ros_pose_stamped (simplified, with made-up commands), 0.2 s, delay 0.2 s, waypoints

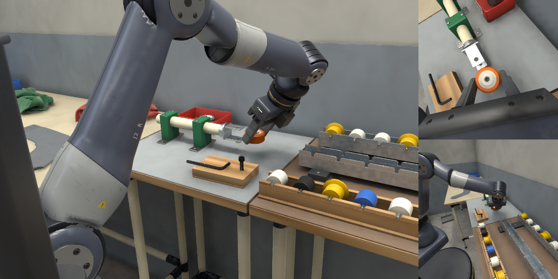R 427 -386 58, 48 32 -82, 55 -84 0, 50. Base. Camera -385 -153 384, 92 -14 -37, -16 -99 -5
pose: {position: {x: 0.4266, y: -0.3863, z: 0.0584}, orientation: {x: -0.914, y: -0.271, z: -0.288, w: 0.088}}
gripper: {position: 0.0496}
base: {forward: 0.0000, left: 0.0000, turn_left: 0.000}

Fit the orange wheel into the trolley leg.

pose: {position: {x: 0.4312, y: -0.3830, z: 0.0584}, orientation: {x: -0.916, y: -0.268, z: -0.285, w: 0.088}}
gripper: {position: 0.0396}
base: {forward: -0.0004, left: 0.0000, turn_left: 0.000}
